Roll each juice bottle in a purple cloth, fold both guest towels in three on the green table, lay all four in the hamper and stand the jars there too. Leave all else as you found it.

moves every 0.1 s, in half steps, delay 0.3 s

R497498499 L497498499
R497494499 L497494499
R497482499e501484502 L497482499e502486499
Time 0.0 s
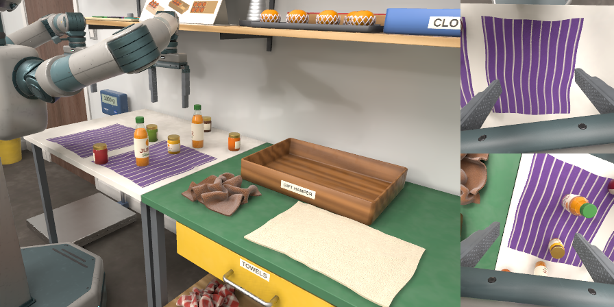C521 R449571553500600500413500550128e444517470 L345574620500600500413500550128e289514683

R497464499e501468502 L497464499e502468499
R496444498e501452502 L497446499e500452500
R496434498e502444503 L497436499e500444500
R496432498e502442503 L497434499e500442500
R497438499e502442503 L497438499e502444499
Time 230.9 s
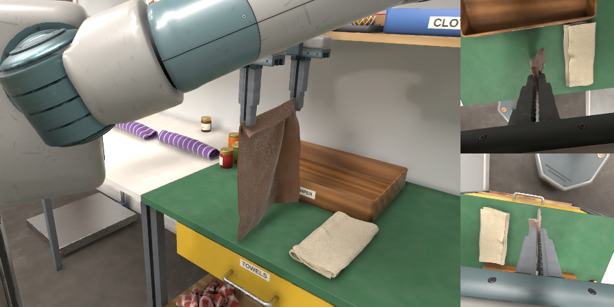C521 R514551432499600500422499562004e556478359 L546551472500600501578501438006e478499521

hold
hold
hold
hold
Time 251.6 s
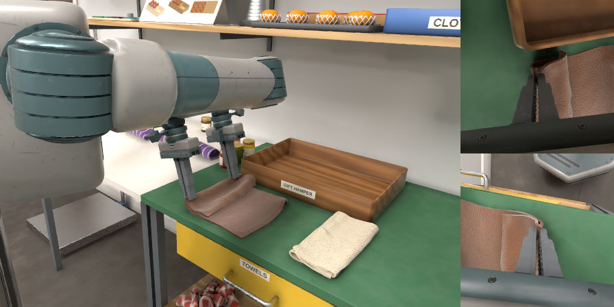C521 R476625479523595481426530560005e518533437 L507625518524595482574470441005e412543557

R499500498499500498500
hold
hold
R494504502503500505500 L495502503503500505500
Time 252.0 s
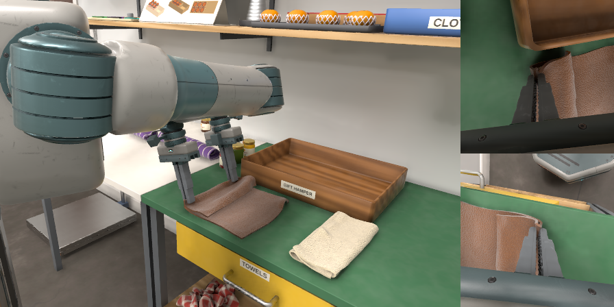C521 R475626479523595481426530560005e517534437 L507626518524595482574470441005e412544557

R489508505507500507500 L490506507506500508500
R489508505507500507500 L490506507
L492504503505500504500
hold
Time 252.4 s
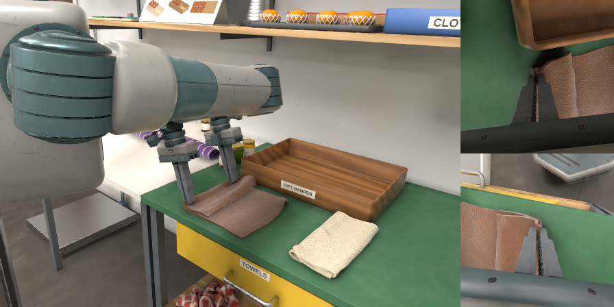C521 R475627480523596481425529560005e517535436 L506627519523596482575471440005e412544556

hold
hold
R501500497
hold
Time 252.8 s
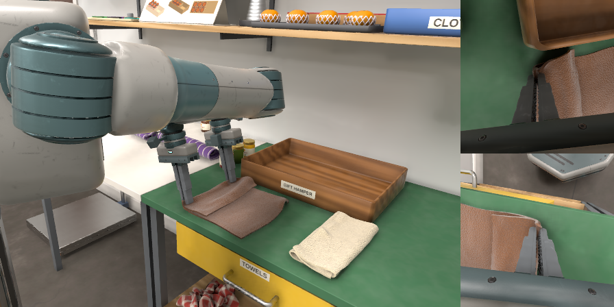C521 R474628481520597484425526560005e518535436 L505627519521597485575474440005e413544556

hold
R496500501503500505513 L494498502503500505513
R489498505507500510525 L488496508507500510525
R483496511513500515500 L482494512510500515500
R480488513514500517504 L479488515514500517504
R482466512514500517500 L480466513514500517500
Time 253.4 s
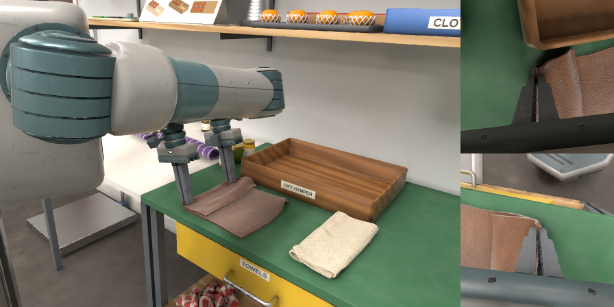C521 R474628481519597485424525561023e519536435 L505628520520597485576476440020e414543556

R486444507514500517500 L487444506514500517500
R504434492513500515500 L504434492513500515500e548464496
R523436477512500514504 L523436477512500514504e570466489
R538442467509500513500 L536440468512500514500
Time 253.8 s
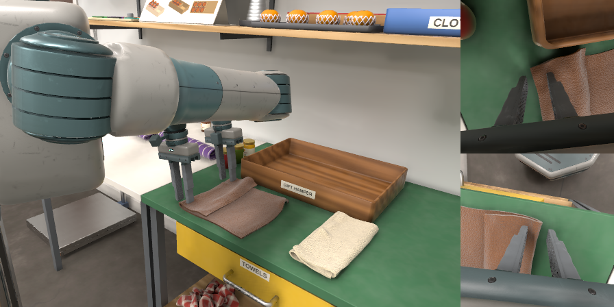C521 R471626483511599491423515562034e522536433 L502626522512599491577485438034e416542556

R546446461508500512500 L545444462511500512500
R556452455506500508500 L553452454
R565458446 L564458444503500505500
R572464439 L571464437
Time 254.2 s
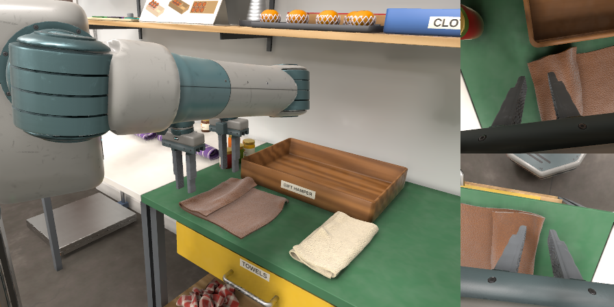C521 R473616481503600497422504562038e531532425 L504616520504600498578495438038e425536555

R575468437e560470421 L576464434
R577468435 L578466433
R577468435 L578466433
R579468434 L576466434
